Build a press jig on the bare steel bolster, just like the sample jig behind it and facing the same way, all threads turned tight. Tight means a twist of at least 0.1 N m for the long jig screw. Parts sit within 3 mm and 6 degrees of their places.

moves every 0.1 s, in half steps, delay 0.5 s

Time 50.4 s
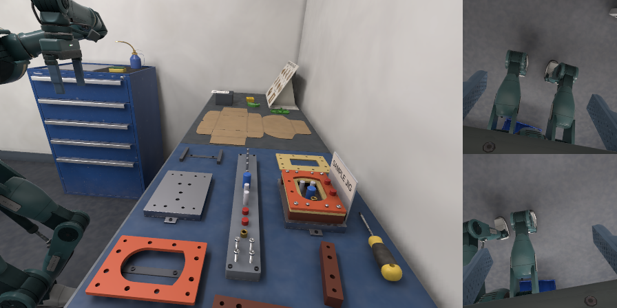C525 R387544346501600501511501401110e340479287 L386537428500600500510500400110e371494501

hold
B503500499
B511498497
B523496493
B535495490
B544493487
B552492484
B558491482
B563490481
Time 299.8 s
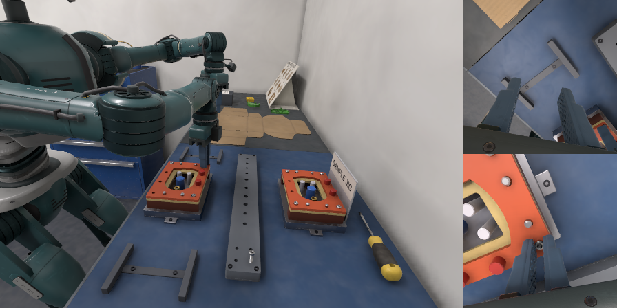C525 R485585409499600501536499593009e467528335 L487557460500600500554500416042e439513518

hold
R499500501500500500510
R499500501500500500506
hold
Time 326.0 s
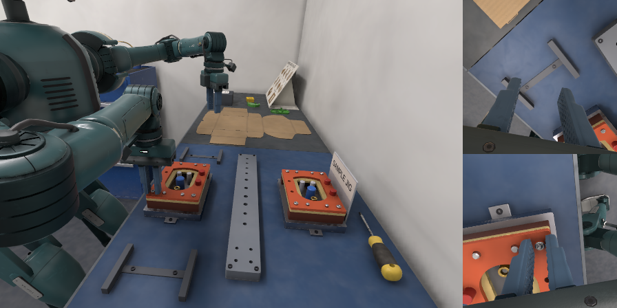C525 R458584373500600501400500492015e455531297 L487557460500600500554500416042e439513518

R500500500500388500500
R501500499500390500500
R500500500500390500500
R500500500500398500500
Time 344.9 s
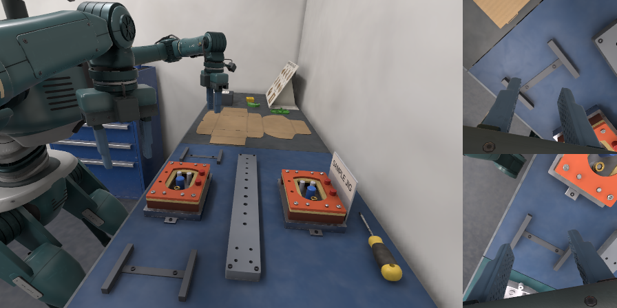C525 R457552350500600501577499564060e439513278 L487557460500600500554500416042e439513518

hold
hold
hold
hold
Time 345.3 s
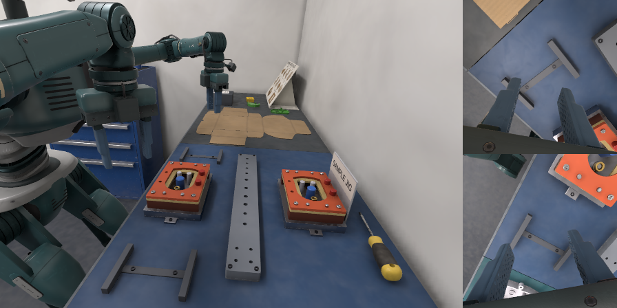C525 R457552350500600501577499564060e439513278 L487557460500600500554500416042e439513518

hold
hold
hold
hold
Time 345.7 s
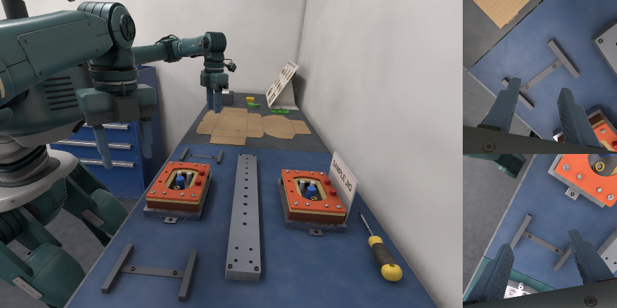C525 R457552350500600501577499564060e439513278 L487557460500600500554500416042e439513518

done
